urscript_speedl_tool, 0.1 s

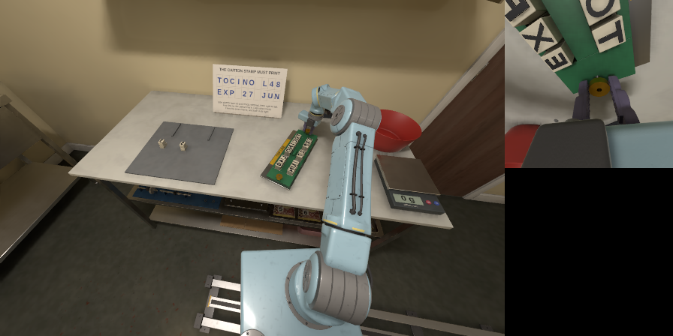R 294 594 719, 0 100 1, -73 -1 68, 27. Base. Camera 1450, 0 78 63, 100 0 0

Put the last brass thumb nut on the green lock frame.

speedl(in_tool([0.000, 0.001, 0.007, 0.00, 0.00, 0.00]), a=5)
rq_move(255)
set_base([0.000, 0.000, 0.00])
